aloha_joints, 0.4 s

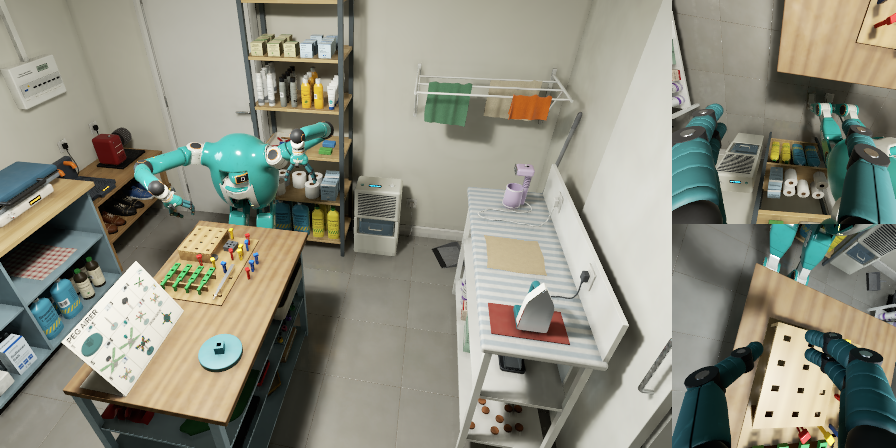R joints 107 59 -70 80 -56 101 123, 484 -150 995, -41 25 -88, -20 91 36, 46, tips 0 -32 145, 12 31 146, -12 31 147. L joints 69 126 -24 112 -52 102 -66, 320 421 1130, 0 0 -100, 0 -100 0, 126, tips 0 75 145, 12 -74 147, -12 -74 147. Torso joints 422. Base. Camera 2187 829 2201, -81 -10 -58, -11 99 -2
[1.205, 2.206, -0.422, 1.951, -0.911, 1.784, -1.152, 1.00, 0.000, 0.075, 0.145, 0.012, -0.074, 0.147, -0.012, -0.074, 0.147, 1.863, 1.037, -1.218, 1.399, -0.971, 1.769, 2.154, 0.36, 0.000, -0.032, 0.145, 0.012, 0.031, 0.146, -0.012, 0.031, 0.147, 0.422, 0.000, 0.000, 0.000]

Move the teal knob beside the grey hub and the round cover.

[1.205, 2.206, -0.421, 1.951, -0.911, 1.785, -1.151, 1.00, 0.000, 0.075, 0.145, 0.012, -0.074, 0.147, -0.012, -0.074, 0.147, 1.760, 1.043, -1.217, 1.199, -0.764, 1.799, 2.282, 0.37, 0.000, -0.033, 0.145, 0.012, 0.031, 0.146, -0.012, 0.031, 0.147, 0.422, 0.000, 0.000, 0.000]
